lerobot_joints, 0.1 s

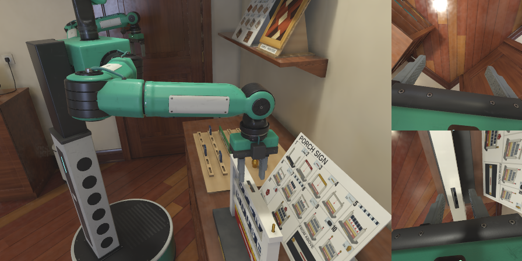R joints 81 132 -88 95 -85 84 -92, 100 -798 288, 0 0 -100, 82 -57 0, 44. L joints 128 69 -111 114 108 -98 44, 477 375 434, 0 0 -100, 0 100 0, 110. Torso joints 671. Base. Camera -369 -1130 705, 58 68 -44, 74 -67 -5
{"right_j1.pos": 81.0, "right_j2.pos": 132.4, "right_j3.pos": -88.5, "right_j4.pos": 95.5, "right_j5.pos": -84.6, "right_j6.pos": 84.3, "right_j7.pos": -92.3, "right_grip.pos": 40, "left_j1.pos": 127.9, "left_j2.pos": 69.1, "left_j3.pos": -110.9, "left_j4.pos": 114.5, "left_j5.pos": 108.0, "left_j6.pos": -98.1, "left_j7.pos": 44.2, "left_grip.pos": 100, "t1.pos": 671.4, "forward.pos": 0.0, "left.pos": 0.0, "turn_left.pos": 0.0}

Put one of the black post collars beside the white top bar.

{"right_j1.pos": 79.1, "right_j2.pos": 130.3, "right_j3.pos": -85.2, "right_j4.pos": 99.4, "right_j5.pos": -83.8, "right_j6.pos": 85.4, "right_j7.pos": -85.1, "right_grip.pos": 43, "left_j1.pos": 127.9, "left_j2.pos": 69.1, "left_j3.pos": -110.9, "left_j4.pos": 114.5, "left_j5.pos": 108.0, "left_j6.pos": -98.1, "left_j7.pos": 44.2, "left_grip.pos": 100, "t1.pos": 671.4, "forward.pos": 0.0, "left.pos": 0.0, "turn_left.pos": 0.0}
